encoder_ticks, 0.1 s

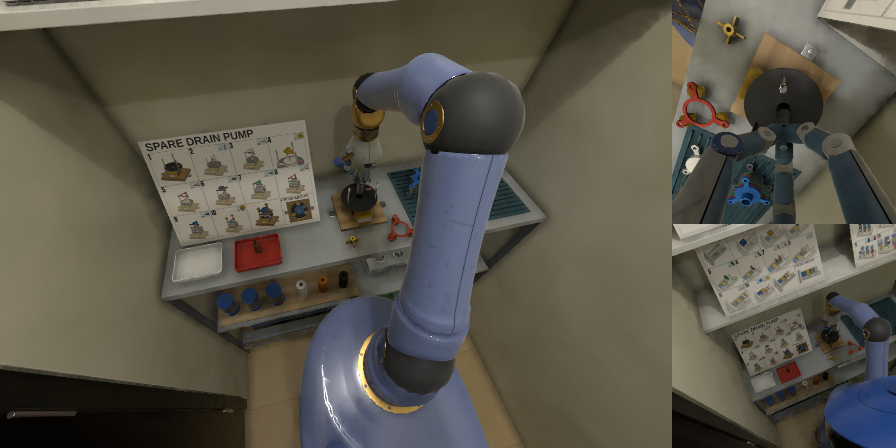R joints 19 25 20 95 -9 62 1, 528 -31 139, 0 0 -100, 100 5 0, 1, tips 0 -8 146, 7 4 146, -8 5 146. Torso joints 511. Base. Head -11 55. Camera 11 138 675, 57 -11 -82, -18 -98 0
2270,2332,2280,3130,1940,2753,2058,1,0,-8,146,7,4,146,-8,5,146,511,0,0,2048,1928,2669

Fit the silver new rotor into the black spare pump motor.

2267,2338,2277,3142,1936,2732,2063,0,0,0,142,-3,-1,140,2,-1,140,511,0,0,2048,1928,2669
